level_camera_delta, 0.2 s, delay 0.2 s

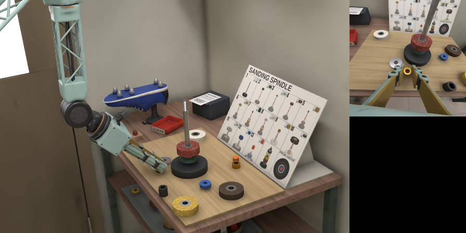R -119 815 1453, 66 71 23, 34 -1 -94, 27. Camera 858, -3 41 91, 100 8 0

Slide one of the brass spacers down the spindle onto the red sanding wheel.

R501475500500500500495
